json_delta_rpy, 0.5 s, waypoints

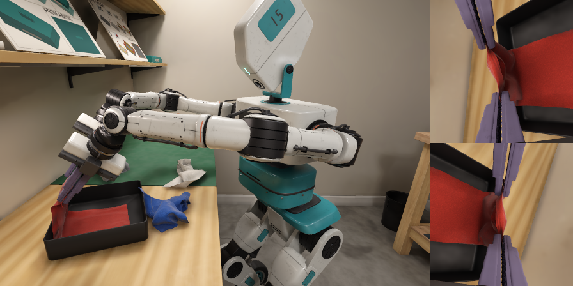R 696 -116 144, 60 30 -74, 79 -10 60, 3. L 707 -16 129, 54 -35 -77, -79 10 -60, 3. Base. Camera 631 612 443, -45 -84 -31, -88 47 2

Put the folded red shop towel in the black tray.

{"right": {"position": {"x": -66.9, "y": 20.1, "z": -59.7}, "rotation": {"roll": 1.7, "pitch": 13.1, "yaw": -2.6}, "grip": 0.02}, "left": {"position": {"x": -53.8, "y": 18.1, "z": -53.5}, "rotation": {"roll": 2.2, "pitch": 12.6, "yaw": -2.4}, "grip": 0.04}, "base": {"forward": 0.1, "left": 0.0, "turn_left": 0.0}}
